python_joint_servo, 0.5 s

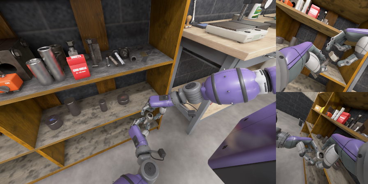R joints 51 91 -49 113 -15 18 81, 448 -288 635, 20 29 -94, 66 67 34, 32, tips 15 15 124, 15 79 125, 7 44 74, -10 40 66. L joints 61 -6 -85 71 -72 -56 162, 460 -267 585, 48 -81 -33, -86 -37 -35, 13, tips 16 -26 125, 25 -54 125, 6 -54 125, -11 -44 55. Torso joints 199. Head -36 42. Camera 215 -49 1083, 60 -44 -67, -59 -81 0
right.servo_j([0.894, 1.587, -0.860, 1.971, -0.268, 0.307, 1.422])
right.gripper.move(0.032)
right.move_thumb(0.015, 0.015, 0.124)
right.move_index(0.015, 0.079, 0.125)
right.move_middle(0.007, 0.044, 0.074)
right.move_ring(-0.010, 0.040, 0.066)
left.servo_j([1.069, -0.098, -1.489, 1.244, -1.258, -0.971, 2.829])
left.gripper.move(0.013)
left.move_thumb(0.016, -0.026, 0.125)
left.move_index(0.025, -0.054, 0.125)
left.move_middle(0.006, -0.054, 0.125)
left.move_ring(-0.011, -0.044, 0.055)
torso.move(0.199)
head.move(-0.632, 0.735)

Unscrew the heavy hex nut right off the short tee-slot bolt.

right.servo_j([0.884, 1.603, -0.876, 2.011, -0.166, 0.219, 1.386])
right.gripper.move(0.027)
right.move_thumb(0.015, 0.020, 0.124)
right.move_index(0.015, 0.074, 0.125)
right.move_middle(0.007, 0.044, 0.075)
left.servo_j([1.069, -0.097, -1.488, 1.249, -1.256, -0.971, 2.825])
left.gripper.move(0.000)
left.move_thumb(0.022, -0.055, 0.115)
left.move_index(0.021, -0.040, 0.119)
left.move_middle(0.005, -0.043, 0.120)
